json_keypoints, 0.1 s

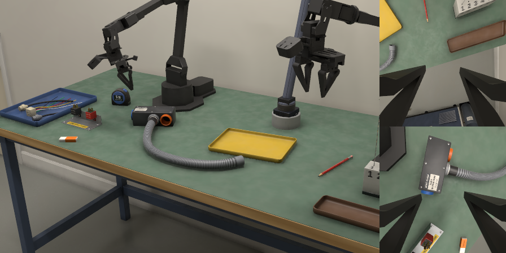R 323 -447 153, -9 29 -95, 66 73 16, 66. L 405 331 314, 5 0 -100, 27 96 1, 53. Camera 1547 964 777, -68 -62 -39, -66 75 -5
{"right": {"points": [334.3, -481.6, 267.9, 294.9, -478.9, 146.7, 351.7, -415.7, 160.2]}, "left": {"points": [399.6, 330.5, 434.3, 415.0, 365.8, 314.9, 395.1, 295.6, 313.9]}}

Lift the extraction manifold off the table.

{"right": {"points": [320.3, -483.0, 256.4, 276.8, -470.3, 137.2, 341.8, -415.6, 150.4]}, "left": {"points": [387.4, 289.1, 434.0, 409.1, 321.2, 314.7, 381.8, 253.4, 313.9]}}
